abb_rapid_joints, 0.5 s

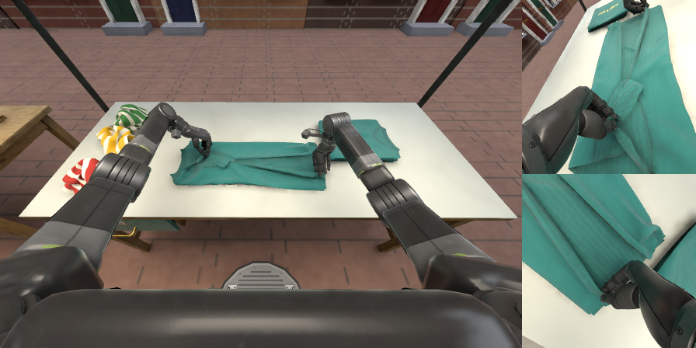R joints 50 21 -36 58 40 -98 9, 506 -248 833, -65 -9 -76, 75 10 -65, 0, tips 15 38 126, 23 53 126, 5 52 126, -12 47 122, -27 49 109. L joints 62 20 -35 28 74 -77 -66, 602 250 854, -16 -1 -99, -48 87 7, 0, tips 14 -37 125, 22 -52 126, 2 -50 125, -13 -47 122, -28 -49 109. Torso joints 352. Base. Head 0 54. Camera 71 1 1434, 58 0 -81, 0 -100 0
T_ROB_R: MoveAbsJ [49.9,20.8,-36.5,57.5,40.2,-97.9,8.6], vmax, fine, tool0;
T_ROB_R: g_MoveTo 0.0;
T_ROB_R: Set_thumb [15.5,38.4,126.0];
T_ROB_R: Set_index [22.6,52.7,126.4];
T_ROB_R: Set_middle [4.5,52.2,125.6];
T_ROB_R: Set_ring [-12.4,46.9,121.6];
T_ROB_R: Set_little [-27.3,48.7,109.5];
T_ROB_L: MoveAbsJ [62.0,19.9,-35.3,28.2,73.5,-77.0,-66.0], vmax, fine, tool0;
T_ROB_L: g_MoveTo 0.0;
T_ROB_L: Set_thumb [13.9,-37.1,124.7];
T_ROB_L: Set_index [21.8,-51.8,126.0];
T_ROB_L: Set_middle [2.3,-49.7,125.5];
T_ROB_L: Set_ring [-12.8,-47.2,122.1];
T_ROB_L: Set_little [-27.6,-48.7,109.2];
Set_torso [352.2];
Set_base [0.0,0.0,0.0];
Set_head [0.1,54.0];

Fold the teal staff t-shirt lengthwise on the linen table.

T_ROB_R: MoveAbsJ [51.0,19.7,-37.0,54.1,40.1,-97.3,7.1], vmax, fine, tool0;
T_ROB_R: Set_thumb [18.9,76.1,108.0];
T_ROB_R: Set_index [18.6,32.1,117.2];
T_ROB_R: Set_middle [4.9,42.2,120.5];
T_ROB_R: Set_ring [-12.4,47.4,121.5];
T_ROB_L: MoveAbsJ [67.3,15.1,-35.4,12.9,73.1,-74.2,-73.1], vmax, fine, tool0;
T_ROB_L: g_MoveTo 0.3;
T_ROB_L: Set_thumb [18.8,-70.6,108.6];
T_ROB_L: Set_index [18.9,-31.5,116.3];
T_ROB_L: Set_middle [5.3,-39.6,119.9];
T_ROB_L: Set_ring [-12.8,-47.0,122.1];
T_ROB_L: Set_little [-27.1,-49.4,109.2];
Set_base [-0.1,0.0,0.0];
Set_head [0.0,53.9];
